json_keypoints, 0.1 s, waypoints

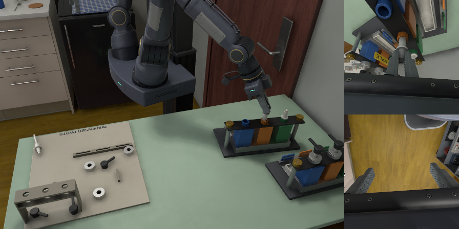R 250 -279 305, 0 0 -100, 0 100 0, 110. L -146 646 178, -33 39 -86, -76 -65 -1, 11. Base. Camera 510 1196 775, -37 -69 -62, -88 47 1
{"right": {"points": [250.4, -279.1, 425.2, 250.3, -344.0, 305.2, 250.3, -214.0, 305.2]}, "left": {"points": [-106.1, 598.4, 280.6, -157.6, 635.6, 177.7, -134.4, 655.7, 177.9]}, "base": [0.0, 0.0, 0.000]}

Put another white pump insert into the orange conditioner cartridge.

{"right": {"points": [251.3, -279.4, 424.9, 251.2, -344.3, 304.8, 251.2, -214.3, 304.9]}, "left": {"points": [-105.4, 598.3, 262.9, -156.7, 635.7, 160.1, -135.0, 654.6, 160.1]}, "base": [0.1, -0.2, -0.001]}
